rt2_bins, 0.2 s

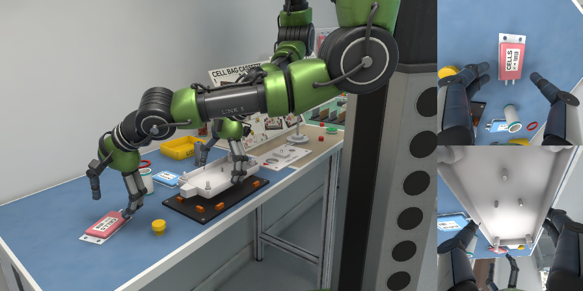R 314 -17 904, 25 24 -94, -68 74 0, 104, tips 0 -61 146, 12 60 147, -12 60 147. L 550 113 914, 27 -6 -96, 85 -45 27, 68, tips 0 43 145, 12 -42 147, -12 -42 147. Base. Camera 363 730 1248, -7 -94 -34, -100 9 -5

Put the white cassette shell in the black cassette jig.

0 129 133 120 128 128 128 75 128 128 128 128 128 128 128 128 128 134 127 120 133 149 130 117 128 128 128 128 128 128 128 128 128 128 128 128
